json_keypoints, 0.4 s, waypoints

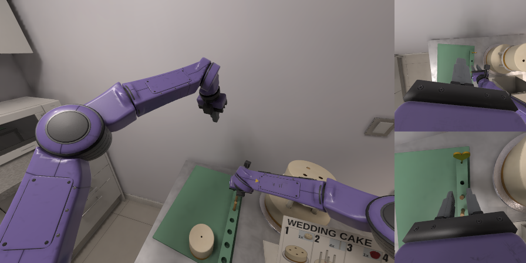R 633 -24 132, 49 2 -87, 4 -100 0, 30. L 668 118 476, 49 -11 -87, -21 -98 0, 0. Base. Camera 136 28 721, 82 27 -50, 31 -95 0
{"right": {"points": [574.2, -26.8, 236.8, 632.2, 0.3, 132.4, 634.4, -49.2, 132.5]}, "left": {"points": [609.6, 131.0, 579.8, 665.9, 108.4, 475.8, 670.1, 128.0, 475.7]}, "base": [0.0, 0.0, 0.000]}

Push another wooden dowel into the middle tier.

{"right": {"points": [575.8, -26.7, 209.9, 633.9, 0.4, 105.5, 636.0, -49.0, 105.6]}, "left": {"points": [609.8, 131.0, 579.7, 666.1, 108.4, 475.7, 670.3, 128.0, 475.6]}, "base": [-0.1, 0.0, 0.000]}
